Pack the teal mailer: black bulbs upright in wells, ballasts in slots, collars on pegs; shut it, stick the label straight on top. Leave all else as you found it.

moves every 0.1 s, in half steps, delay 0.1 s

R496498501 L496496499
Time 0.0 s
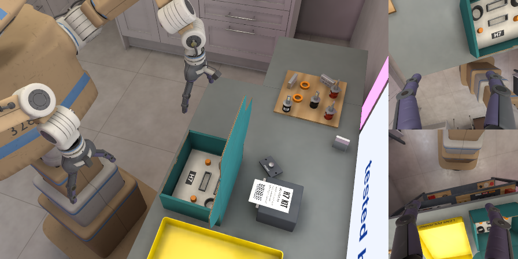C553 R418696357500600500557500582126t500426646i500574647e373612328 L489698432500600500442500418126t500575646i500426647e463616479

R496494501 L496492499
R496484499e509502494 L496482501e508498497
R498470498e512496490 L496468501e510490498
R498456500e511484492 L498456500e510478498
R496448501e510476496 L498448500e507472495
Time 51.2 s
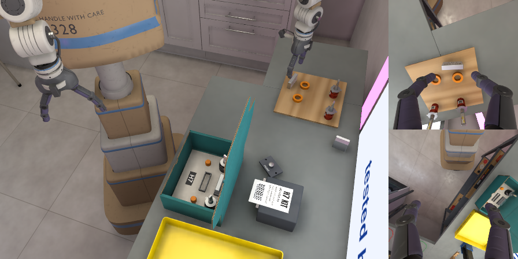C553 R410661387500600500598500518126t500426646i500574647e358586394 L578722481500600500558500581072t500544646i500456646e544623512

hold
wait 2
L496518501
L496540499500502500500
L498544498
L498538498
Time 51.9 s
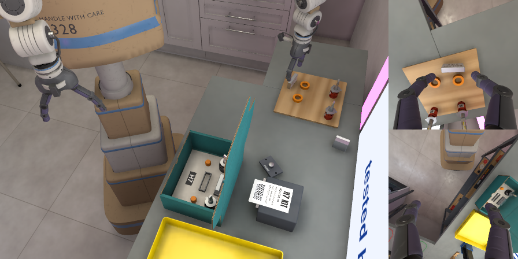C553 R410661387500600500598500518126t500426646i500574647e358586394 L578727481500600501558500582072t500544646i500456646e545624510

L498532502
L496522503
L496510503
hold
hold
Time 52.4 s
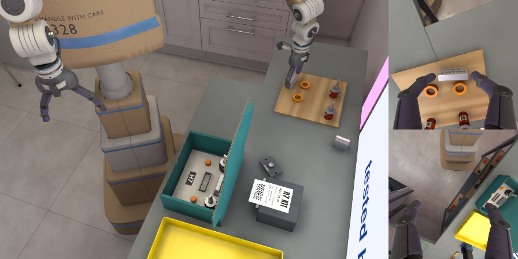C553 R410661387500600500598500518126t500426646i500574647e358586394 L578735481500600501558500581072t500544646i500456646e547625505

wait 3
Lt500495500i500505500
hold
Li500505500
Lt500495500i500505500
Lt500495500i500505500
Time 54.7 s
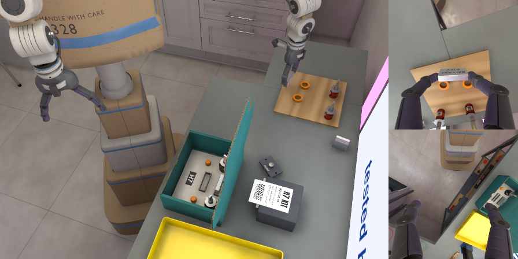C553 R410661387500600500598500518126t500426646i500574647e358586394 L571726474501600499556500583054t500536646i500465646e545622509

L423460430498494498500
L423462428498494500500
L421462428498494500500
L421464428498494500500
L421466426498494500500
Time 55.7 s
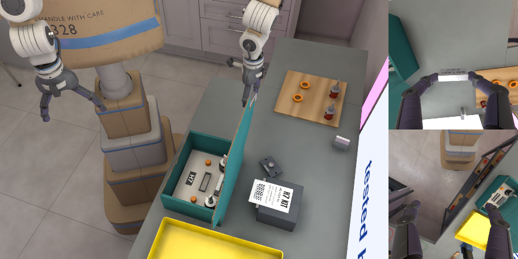C553 R410661387500600500598500518126t500426646i500574647e358586394 L530709434503600496546502589054t500536646i500465646e551621482

L427480417500494502500e480478382
L427486415500492502500e466472380
L429490413500492502500e454470382
L433494414500494502500
L435500412500496502500
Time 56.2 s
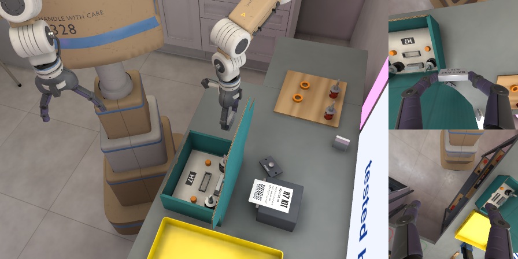C553 R410661387500600500598500518126t500426646i500574647e358585394 L511706410503600498541501591054t500536646i500465646e544614449

L439508411500494502500
L442516410500494502500
L445524412500496502500
L453530423498496502500
L463534437498496500500
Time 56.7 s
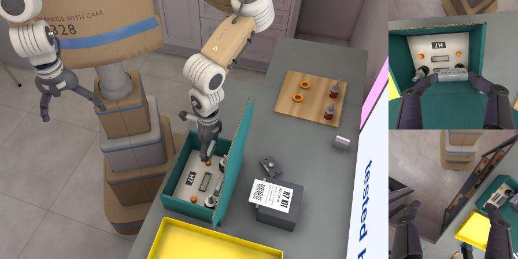C553 R410661387500600500598500518126t500426646i500574647e358585394 L496711385501600500536500593054t500536646i500465646e526617426

L477532459
L488528480
L494518491498500500500
L497510494
L498506498
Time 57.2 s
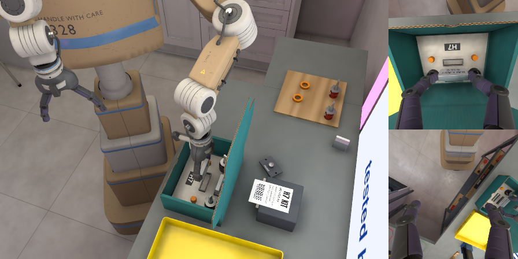C553 R410661387500600500598500518126t500426646i500574647e358585394 L491719377500600500535500594054t500536646i500465646e515623418

L496502501
hold
L498498502
hold
L498496502
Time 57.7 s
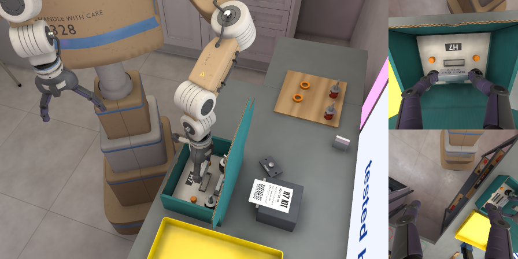C553 R410661387500600500598500518126t500426646i500574647e358585394 L491720376500600499535500594054t500536646i500465646e514624418

hold
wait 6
L499518504502498500500
L499540506504498499500
L499546504e476528490
L497540505502500500500
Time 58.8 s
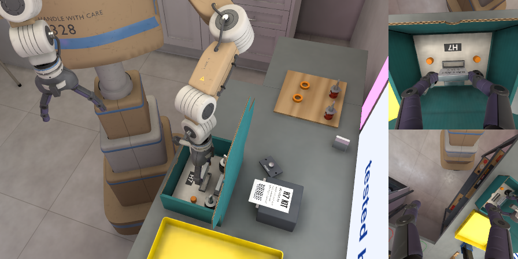C553 R410661387500600500598500518126t500426646i500574647e358585394 L491725376500600501534499594054t500536646i500465646e512627417

L499532504
L498526502
L498520502
L496516503
L498508502
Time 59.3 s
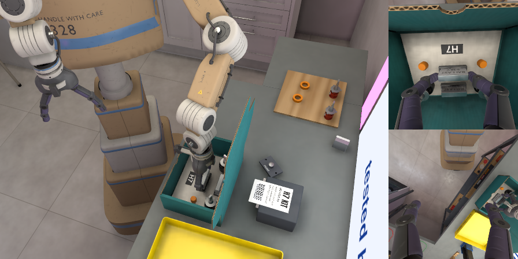C553 R410661387500600500598500518126t500426646i500574647e358585394 L491734377500600502534498594054t500536646i500465646e509632416

hold
hold
hold
Lt500492499i500511499
Lt500499500i500501500
Lt500502500i500498500
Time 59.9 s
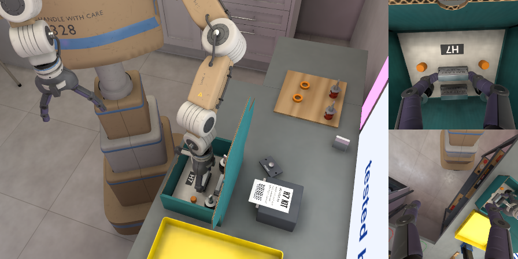C553 R410661387500600500598500518126t500426646i500574647e358585394 L491736377500600502534498594055t500536646i500464647e508633416

Lt500504500i500496500
Lt500504500
hold
hold
Li500499500
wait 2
L497466505t500497500i500504500
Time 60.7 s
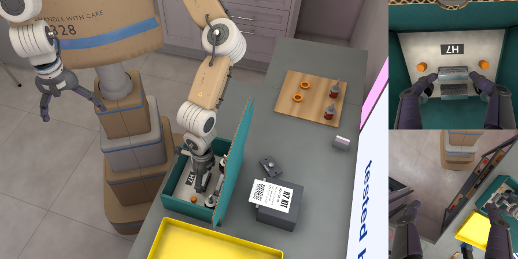C553 R410661387500600500598500518126t500426646i500574647e358585394 L491736377500600502534498594064t500541646i500460647e508633416

L497434505t500493499i500510499
L498422502t500497500i500504500
L501424508t500502500i500498500
L514434538500500498500e542456521
L529448574499500496500t500502500i500496500e565462538
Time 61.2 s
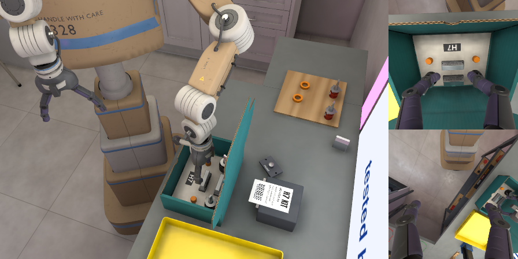C553 R410661387500600500598500518126t500426646i500574647e358585394 L492721377500600501534498594056t500537646i500465646e514624417

L542462596499500494500e574472555
L550474603499500494500e573482563
L551486601499500494500e566488566
L555492600499500494500
L559496598499500494500
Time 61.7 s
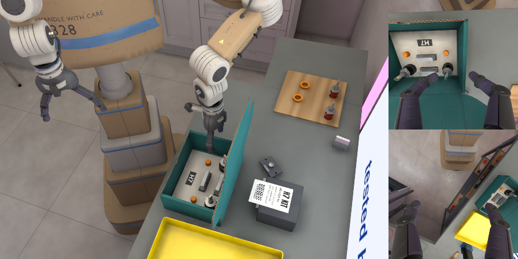C553 R411661387500600500598500518126t500426646i500574647e358585394 L504712400505600499534499594061t500539646i500461646e533617433

L563500597499500492500
L568502592499500492500
L572504589499500494500
L575508583499500496500
L578510578499500496500
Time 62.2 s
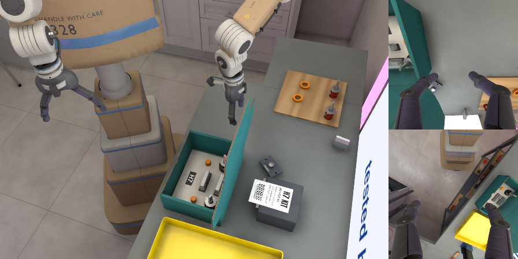C553 R411661387500600500598500518126t500426646i500574647e358585394 L522713425511599497534500594061t500539646i500461646e548619460

L582512576499500494500
L585514573499500494500
L588516566
L592518564497500496500e482514598
L595518561e479516581
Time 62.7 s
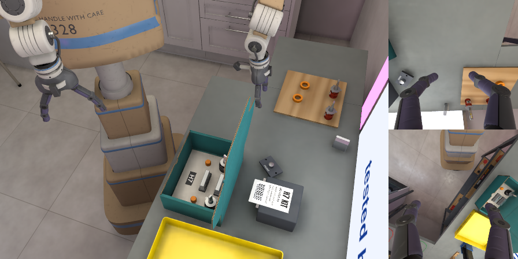C553 R410661387500600500598500518126t500426646i500574647e358585394 L545717445514599496534500594061t500539646i500461646e550622492

L596520555499502496500
L591520550499502496500
L584520543
L564516530
L544514519
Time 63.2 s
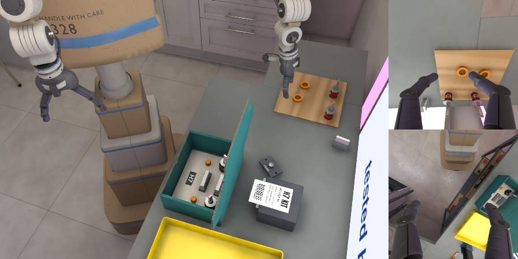C553 R410661387500600500598500518126t500426646i500574647e358585394 L570724459515599494535500594061t500539646i500461646e546624506

L524510512
L515506508
L507502505
L503500504
hold
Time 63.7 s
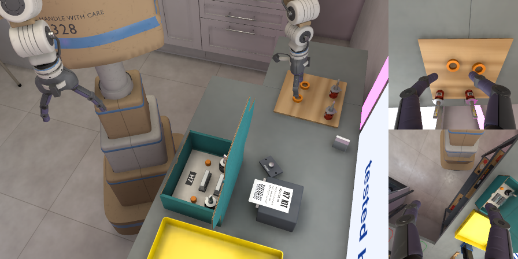C553 R410661387500600500598500518126t500426646i500574647e358585394 L578727462516599494535500594061t500539646i500461646e547624505

L498496502
hold
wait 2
L500516498500500498500
L501536496
L502542498
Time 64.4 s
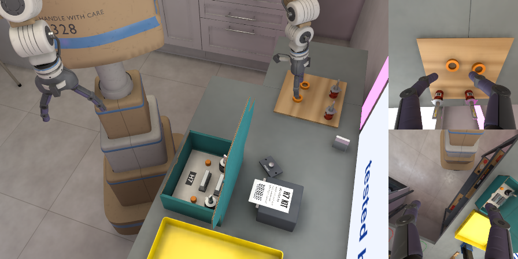C553 R410661387500600500598500518126t500426646i500574647e358585394 L579729462516599494535500594061t500539646i500461646e547624503

L502538500
L500530500
L498520502
L496508503
hold
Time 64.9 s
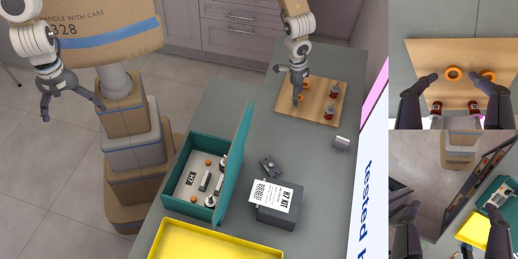C553 R411661387500600500598500518126t500426646i500574647e358585394 L580739461516598494535500594061t500539646i500461646e550625493

hold
hold
hold
Lt500495500i500505500
hold
Lt500495500
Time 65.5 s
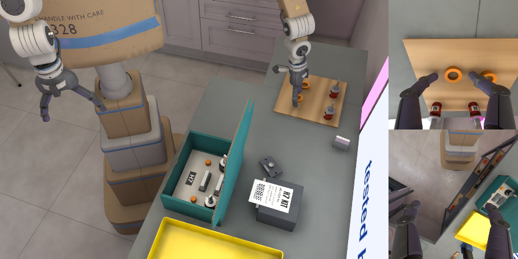C553 R410661387500600500598500518126t500426646i500574647e358585394 L579740461516598494535500594060t500538646i500462646e550625493

Lt500495500i500505500
Lt500495500i500505500
Lt500495500
Lt500495500i500505500
Lt500495500i500505500
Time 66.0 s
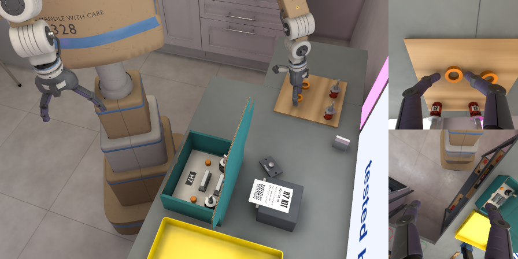C553 R410661387500600500598500518126t500426646i500574647e358585394 L579740461516598494535500594047t500530646i500467646e550625493

Lt500495500i500505500
Lt500495500i500505500
Lt500495500i500505500
Lt500495500i500505500
Lt500495500i500505500
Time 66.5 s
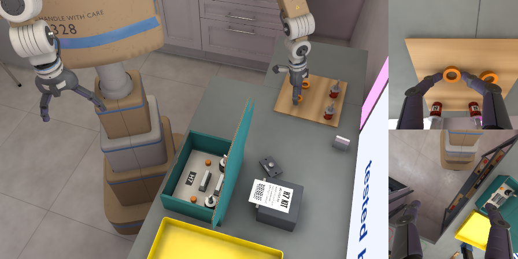C553 R410661387500600500598500518126t500426646i500574647e358585394 L579740461516598494535500594034t500523646i500471647e550625493

Lt500498499i500505499
Lt500493497i500512496
L498498500t500489495i500520494
Lt500488496i500520494
Li500518495
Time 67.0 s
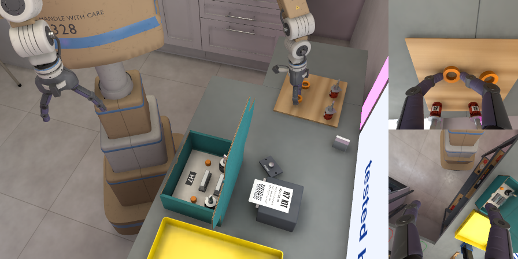C553 R411661387500600500598500518126t500426646i500574647e358585394 L580740461516598494535500594030t500520645i500474646e550625493

Lt500492498i500512497
Lt500495499i500508499
hold
L498492502t500493498i500511498
L496478501t500491497i500513497
L487462496t500494498i500509498
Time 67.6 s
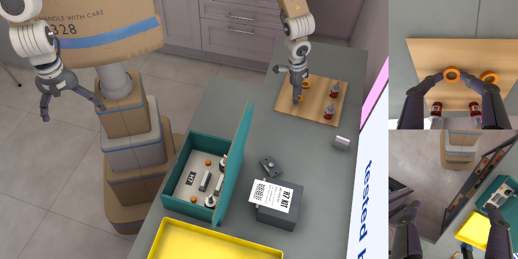C553 R410661387500600500598500518126t500426646i500574647e358585394 L580739461516598494535500594031t500521646i500474647e550625493

L463450484500506500500i500508498e495488533
L439444472500514498500t500493498i500510497e495486529
L418446459500518498500t500492497i500512496
L411452450498520500500t500491497i500514496
L406456445498524500500t500489496i500516495
